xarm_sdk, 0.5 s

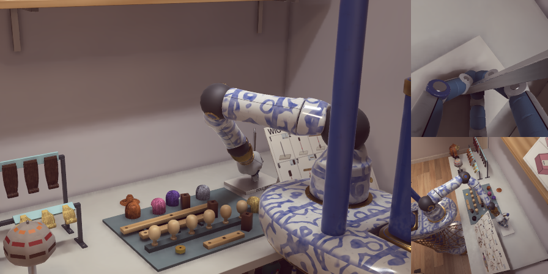R 623 -224 44, 38 -66 -64, -86 -51 1, 0, tips 0 -10 149, 6 -3 145, -3 -1 145. Base. Camera -736 963 747, 78 -55 -30, -57 -82 1
arm.set_servo_cartesian([623.1, -224.2, 43.8, 179.3, -50.0, -59.0])
arm.set_gripper_position(0)
arm.move_thumb(0.0, -10.3, 149.0)
arm.move_index(5.9, -2.9, 144.8)
arm.move_middle(-3.4, -1.3, 144.7)
base.move(0.0, 0.0, 0.0)

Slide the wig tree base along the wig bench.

arm.set_servo_cartesian([625.9, -225.8, 45.5, 179.1, -49.9, -58.9])
arm.set_gripper_position(72)
arm.move_thumb(0.0, -23.1, 147.6)
arm.move_index(19.1, 9.2, 145.8)
arm.move_middle(-17.8, 10.6, 145.9)
base.move(-0.1, -0.1, 0.0)
